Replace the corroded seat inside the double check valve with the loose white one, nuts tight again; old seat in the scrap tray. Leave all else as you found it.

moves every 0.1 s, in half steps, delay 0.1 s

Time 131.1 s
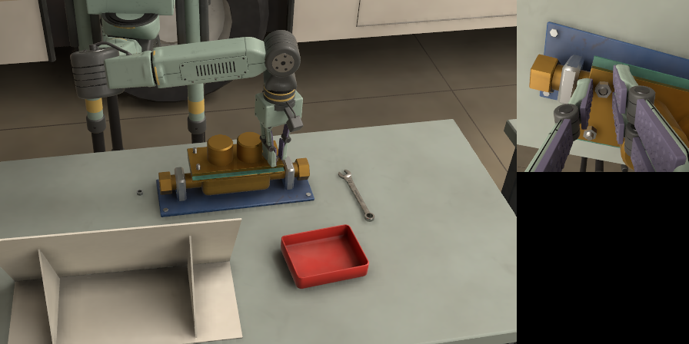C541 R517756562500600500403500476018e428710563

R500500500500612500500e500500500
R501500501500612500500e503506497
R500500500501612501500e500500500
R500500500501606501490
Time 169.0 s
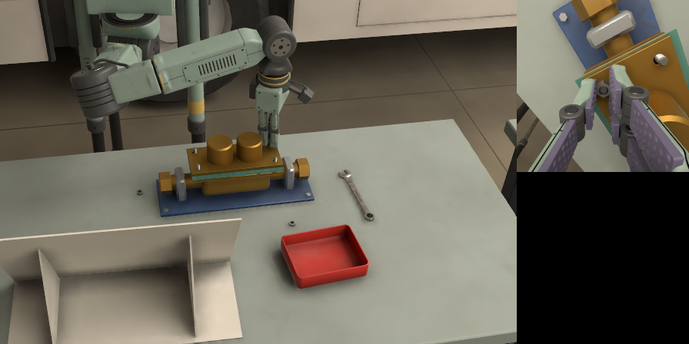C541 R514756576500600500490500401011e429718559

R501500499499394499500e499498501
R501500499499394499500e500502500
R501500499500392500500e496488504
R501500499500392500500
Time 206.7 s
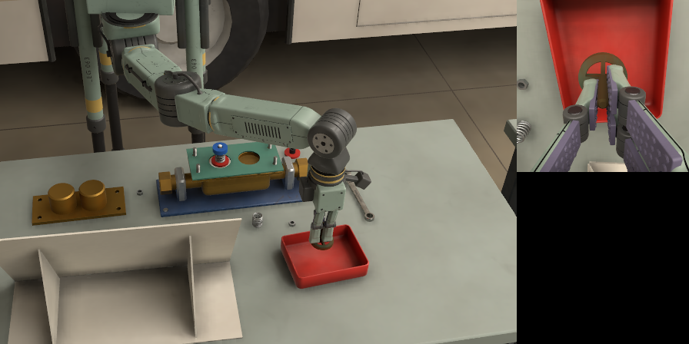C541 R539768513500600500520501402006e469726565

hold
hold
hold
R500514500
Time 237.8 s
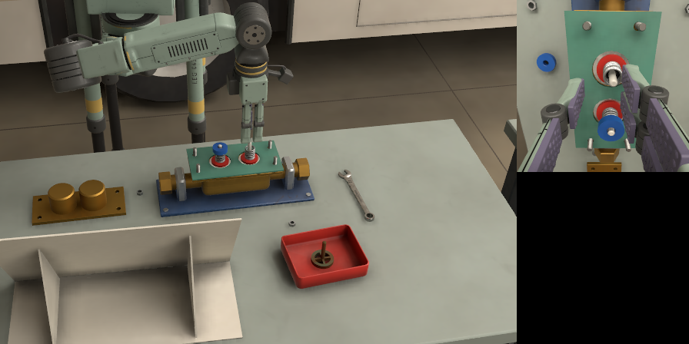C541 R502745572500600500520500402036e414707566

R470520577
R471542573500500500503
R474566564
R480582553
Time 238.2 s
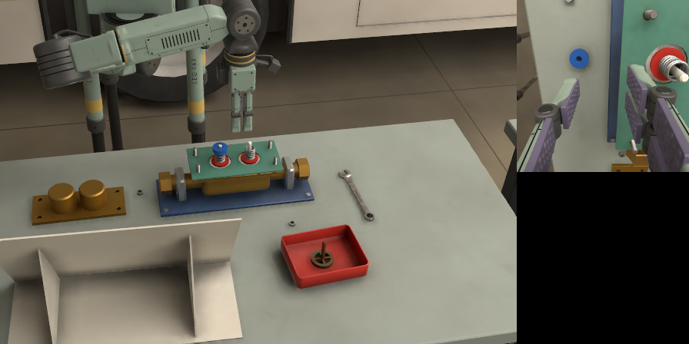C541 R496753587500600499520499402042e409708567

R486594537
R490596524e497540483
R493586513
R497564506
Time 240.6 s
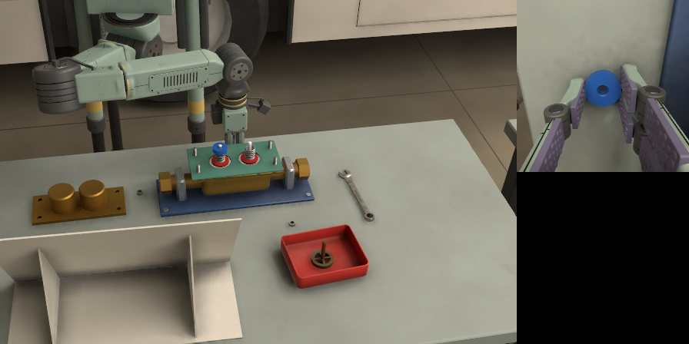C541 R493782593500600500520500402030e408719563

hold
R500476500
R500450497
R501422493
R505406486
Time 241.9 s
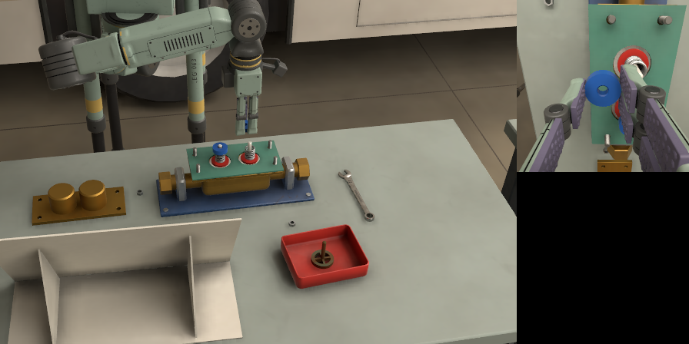C541 R501745571500600501520501402030e415707566

R508512477
R503506489
hold
hold
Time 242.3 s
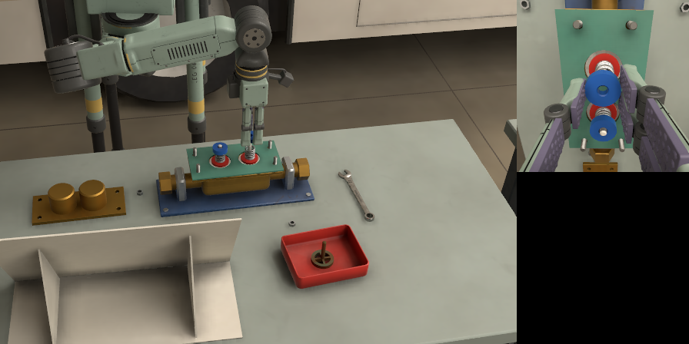C541 R503747566500600500520500402030e415708565

hold
R500508500
R500514500
R499518499
R500518500
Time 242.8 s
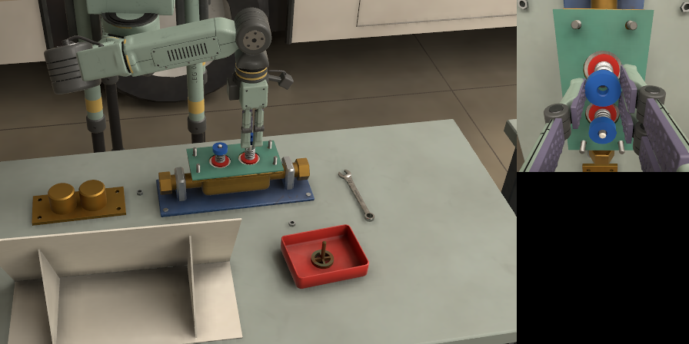C541 R503748566500600500520500402030e415709565

R500520500
R500518500
hold
R500504500
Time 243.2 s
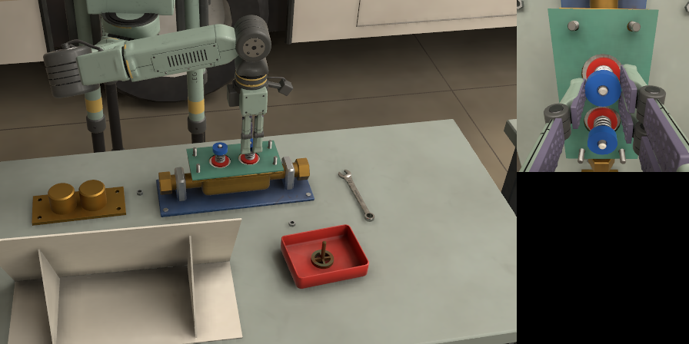C541 R503752566500600500520500402030e415711564

hold
hold
R500500500500500500514
hold
hold
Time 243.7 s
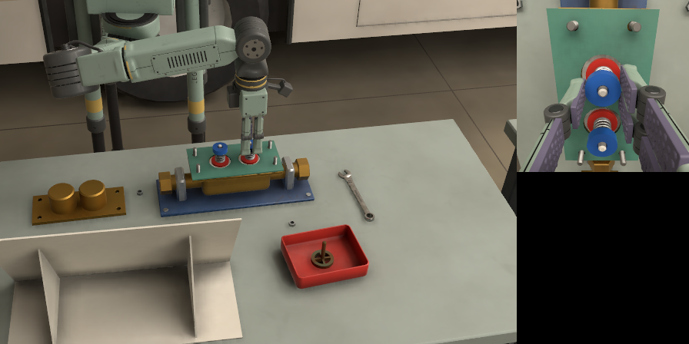C541 R503752566500600500520500402034e415711564

hold
hold
hold
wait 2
R500486500
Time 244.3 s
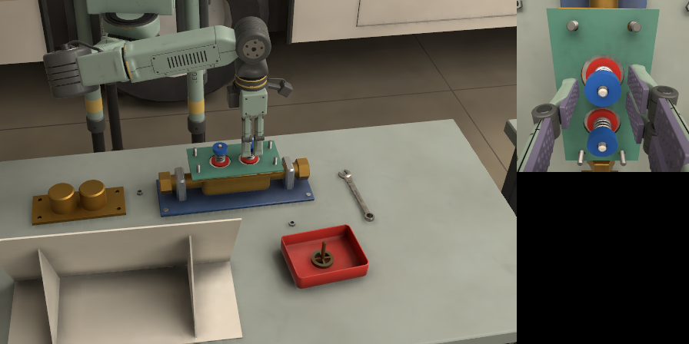C541 R503752566500600500520500402044e415711564

R497470500
R489468497
R473476493
R447488488
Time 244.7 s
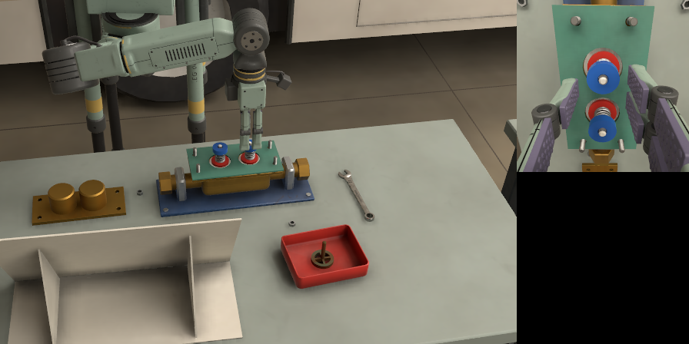C541 R501747566500600500520500402044e413709565

R422496486501500501504
R405504480
R399512480500500500505
R395518479
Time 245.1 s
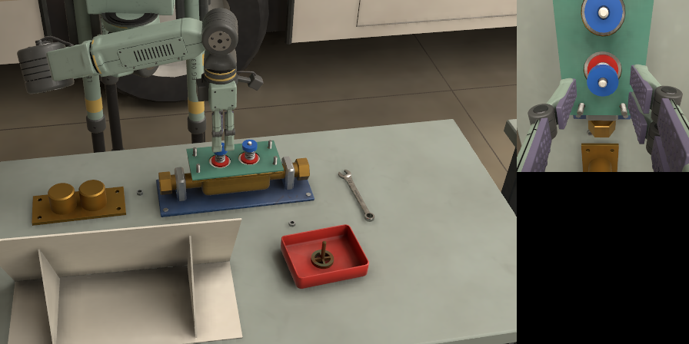C541 R482747562501600500520500402050e396713569

R396518480e407514547
R398520479501500501503e412510554
R398522479500500503505e416508561
R396524478e420514562
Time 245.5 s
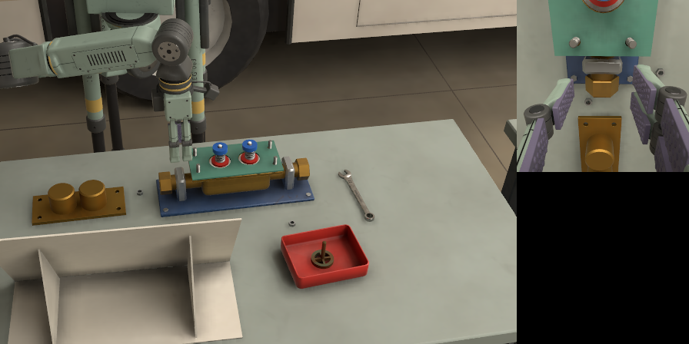C541 R461752558501600500520500402055e377717580

R396524480e425500575
R399526480e430508572
R396528480500500500503e437512573
R398528479e444516569
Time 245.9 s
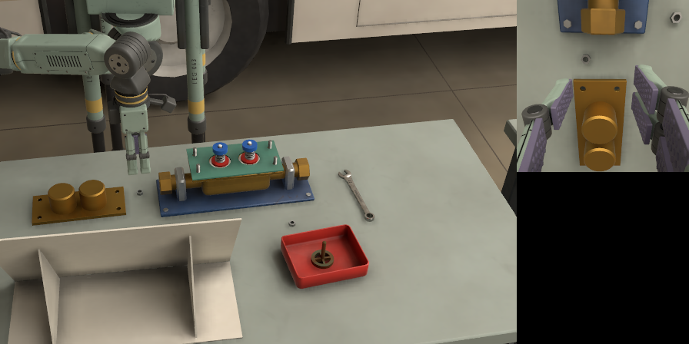C541 R439757554501600500520500402058e362719595

R401530479e454500573
R402532480e461502568
R409532482
R428530486
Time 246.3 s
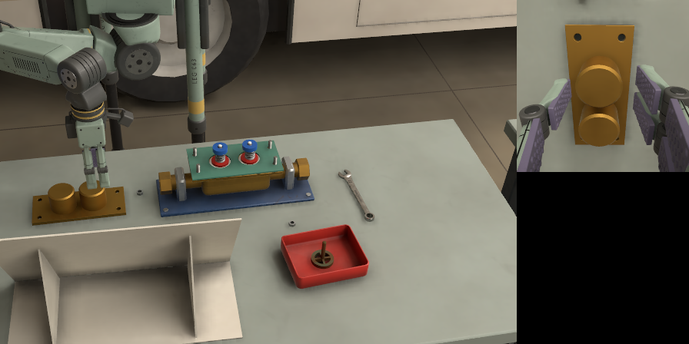C541 R419764550501600500520500402058e353721609

R452524489
R474514495
R490506499
hold
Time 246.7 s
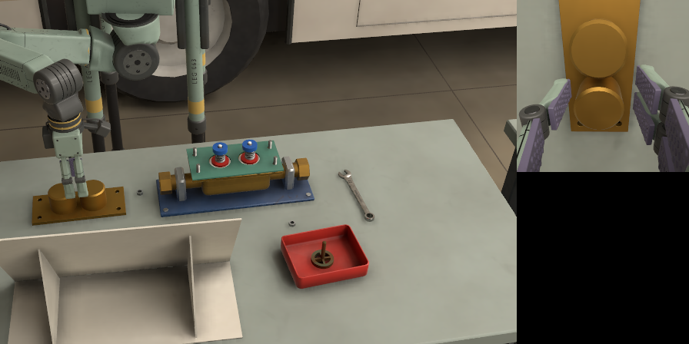C541 R412767548501600500520500402058e351725612

hold
hold
R500514497
R500530497
R500542500
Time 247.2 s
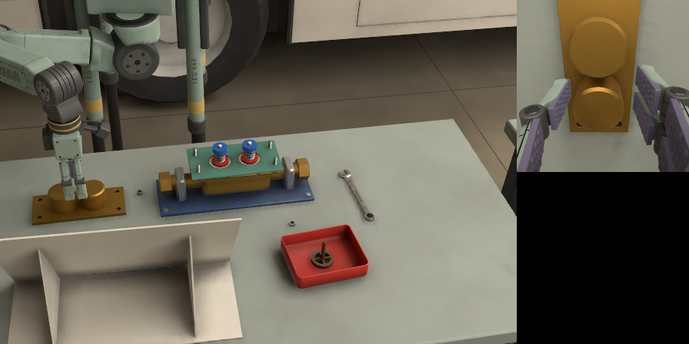C541 R412770548500600500520500402058e350726612

R500542500
R500536500
R500528500
R500516500
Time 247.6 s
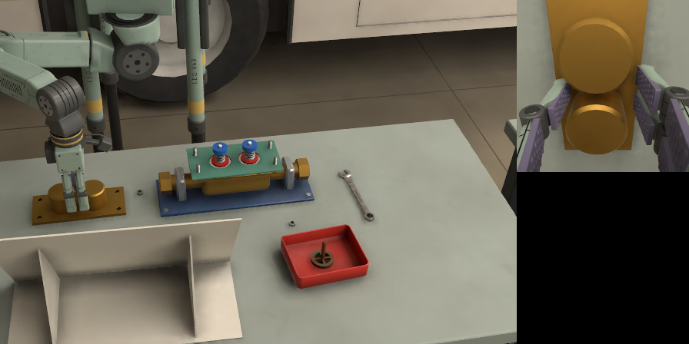C541 R412778548500600500520500402058e350730612

R499506501
hold
R500500500500500500460
R500500500500500500460
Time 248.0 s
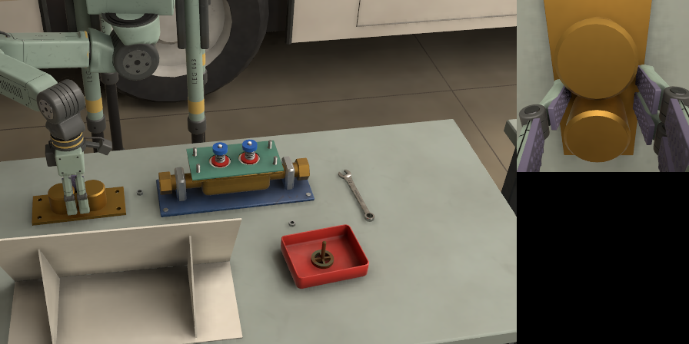C541 R412778548500600500520500402058e349730612

R500500500500500500460
R500500500500500500460
R500500500500500500460
R500500500500500500460
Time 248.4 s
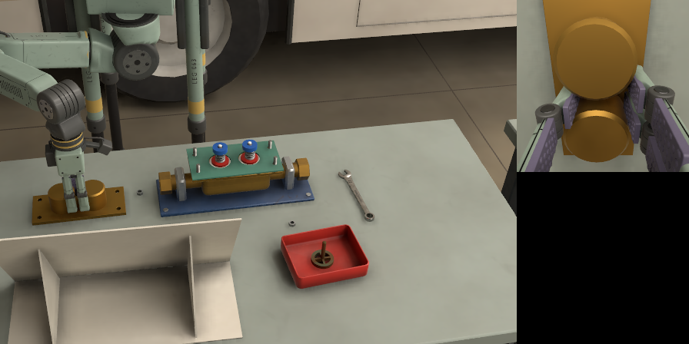C541 R412778548500600500520500402040e349730612

hold
hold
hold
hold
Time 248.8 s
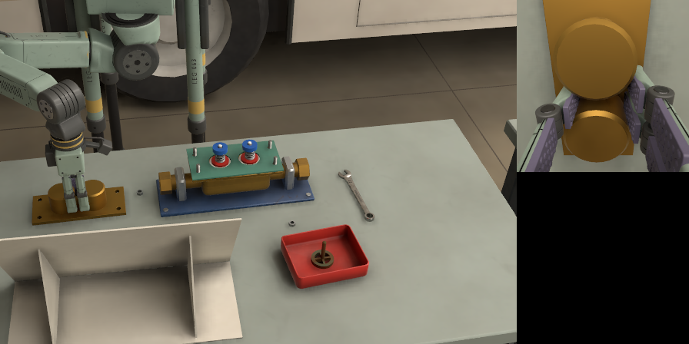C541 R412778548500600500520500402039e349730612

R503474500
R507446501
R524412504
R543392508
R564396512
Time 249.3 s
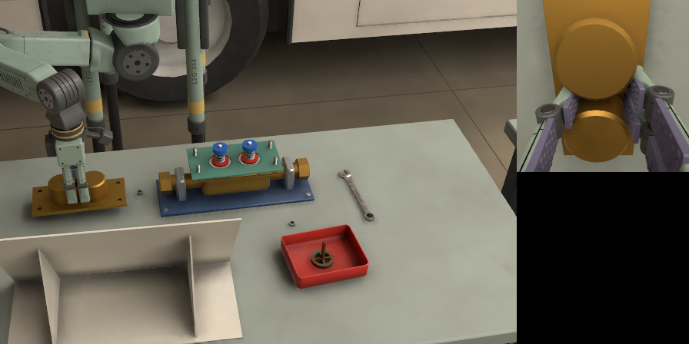C541 R415767548500600500520500402039e352722610

R578410514
R592424517
R601434520500500500500
R605446521
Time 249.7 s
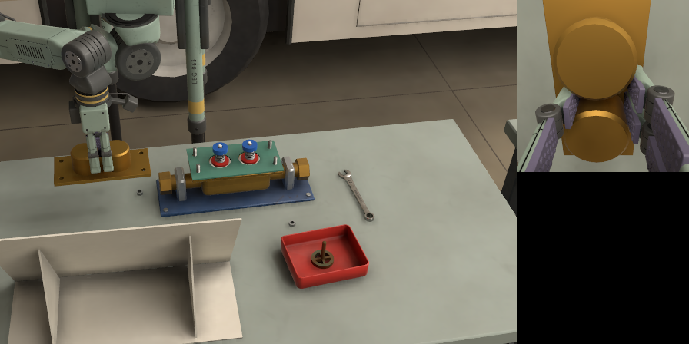C541 R432750552500600500520500402039e362710601

R606454520
R613462521e570476434
R612468522e574484432
R615476522e580492429
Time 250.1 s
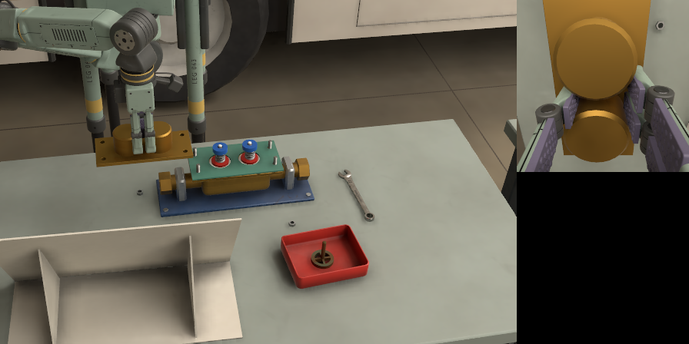C541 R455741556500600500520500402039e376703589

R613480521500502500500e587492434
R616486521e595504431
R612494519e595506439
R608504521
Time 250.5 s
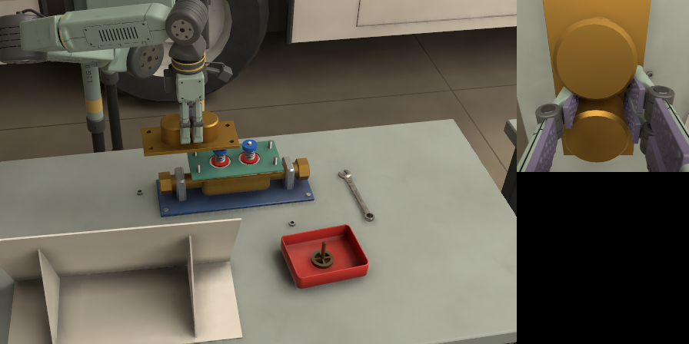C541 R478739560499600500519500402039e396703575

R592512520e580508461
R565522513e557530461
R531530505
R508532500
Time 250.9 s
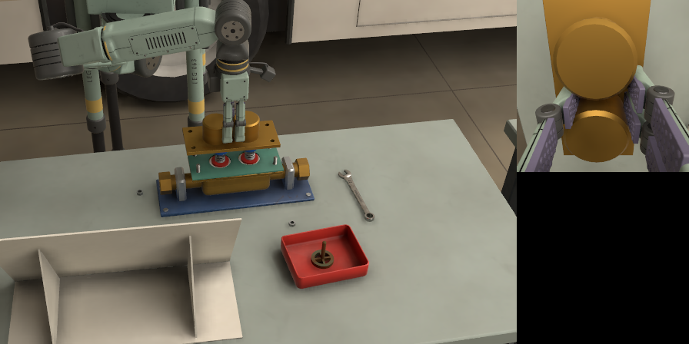C541 R495743564500600500519500402039e409707567

R500526500
R497512500
R497504500
hold
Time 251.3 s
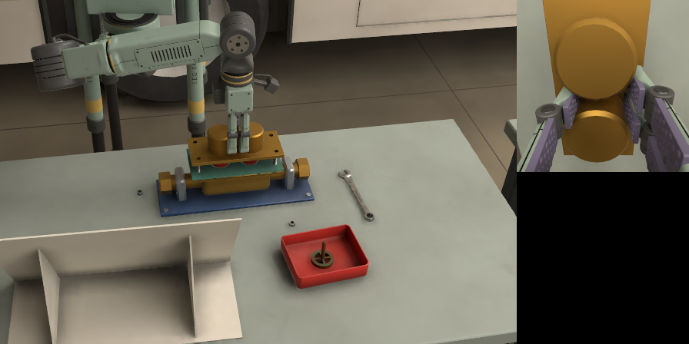C541 R496749563500600500519500402039e408709567

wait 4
R499492501
hold
hold
hold
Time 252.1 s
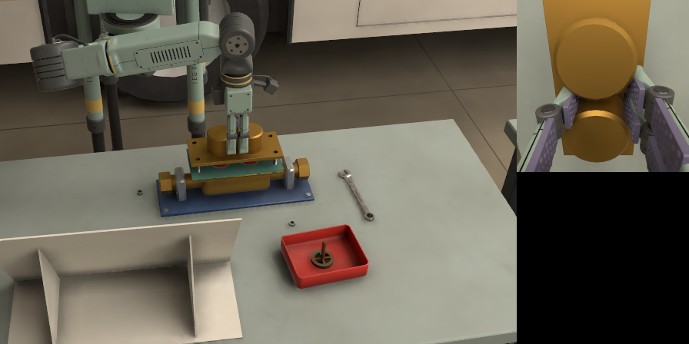C541 R495749563500600500519500402039e408709567

R501498501
R501502501
R501504501
R499506501
R499508501
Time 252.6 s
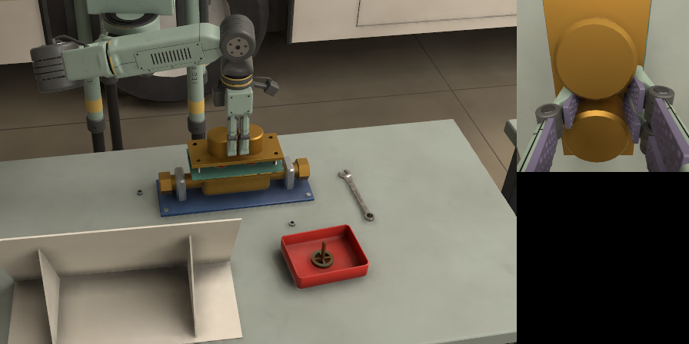C541 R496750564500600500519500402039e408710566

R500510500
R500512500
R500512500
R499506501
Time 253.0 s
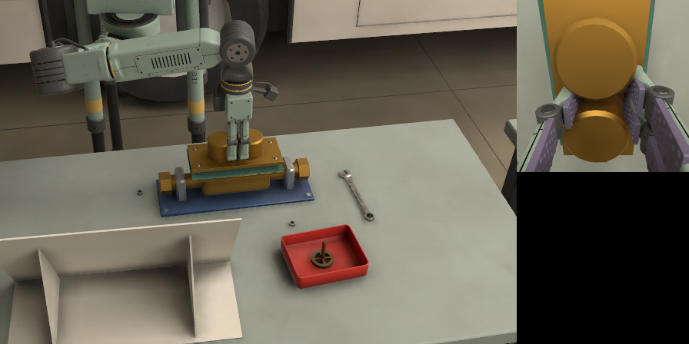C541 R496754564500600500519500402039e407711566

hold
hold
R500494500
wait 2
R499500501500500500518
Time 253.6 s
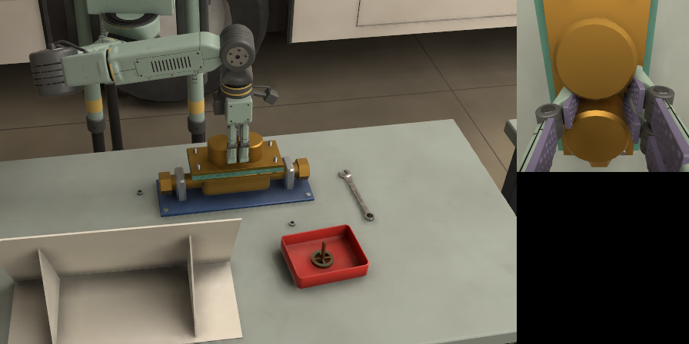C541 R496755564500600500519500402039e407711566

hold
hold
R500500500
hold
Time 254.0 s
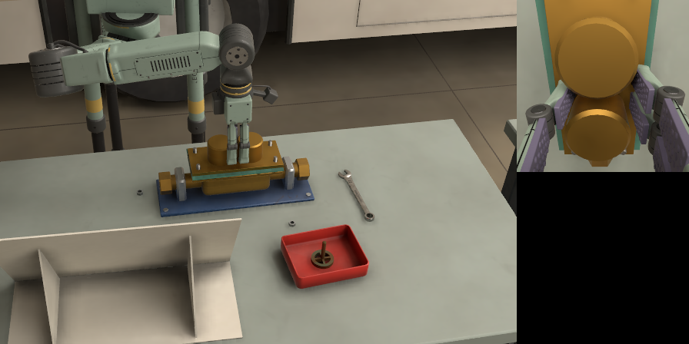C541 R496755564500600500519500402058e407711566

hold
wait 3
R500482500
R500464500
R494450500
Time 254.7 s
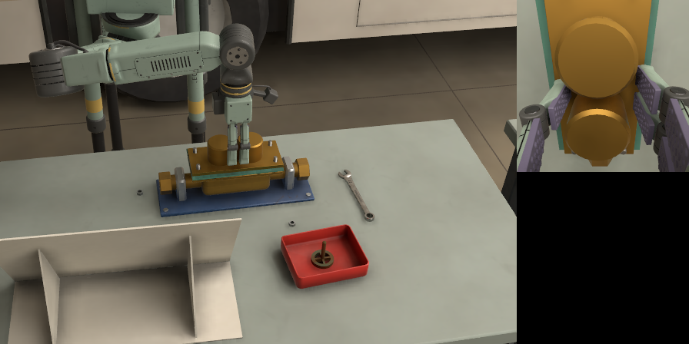C541 R496753564500600500519500402058e407710566

R483446500500494500495
R455444498500478500500
R426448495500460500487
R405462494500442500500
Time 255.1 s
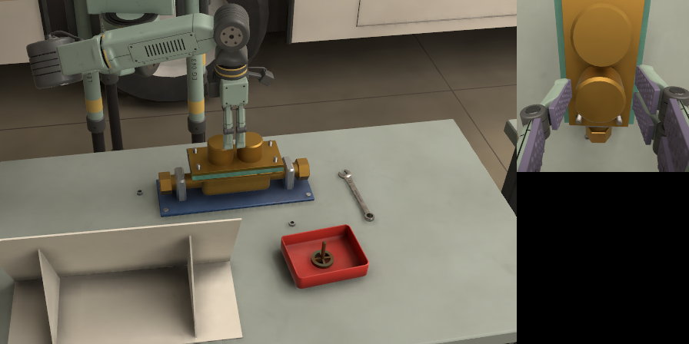C541 R489741563500600500529500404051e401709569

R392474493501430501490e417520531
R384492493501422501500e402506552
R385512495500422503488e396500567
R392538496499422501500e399512569
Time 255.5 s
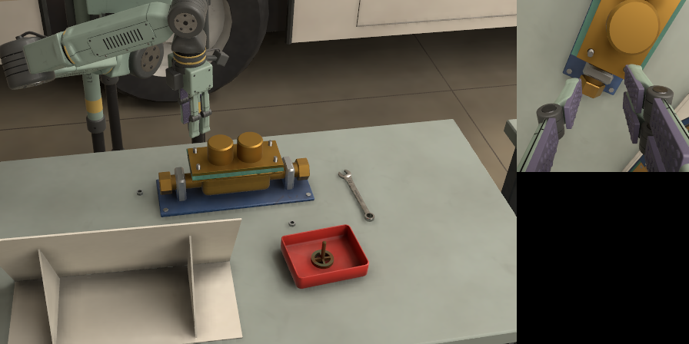C541 R467737562501600500571499430036e382712578

R407558496501424501488e412518568
R422578497501422501500e423522565
R438592498501422501500e439526555
R458602498499424501500e453532540
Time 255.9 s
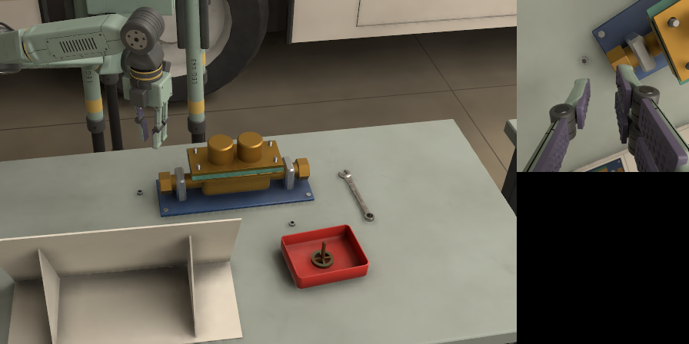C541 R449751562500600500598500478022e366717591

R470606496500430500500e465540525
R482598499500448500500e476546510
R492578500500470500500e484542502
R499546501499486501500
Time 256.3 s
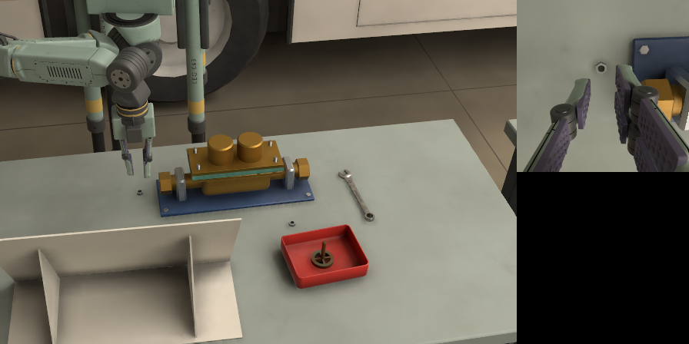C541 R443772561500600500598500521022e360726595

R500522500499494501500
hold
R500502500
hold
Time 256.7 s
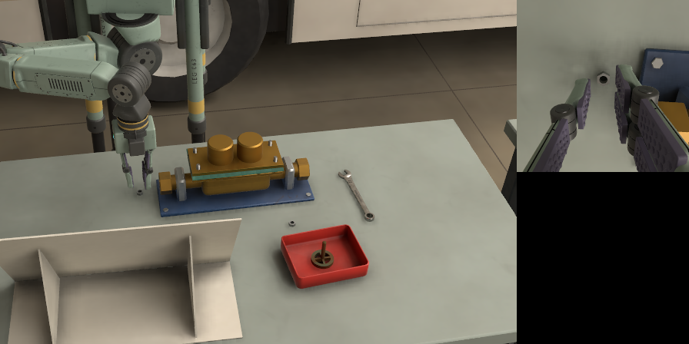C541 R443776561500600500597500525022e360727594

hold
R500514500
R500528500
R500532500
R500524500
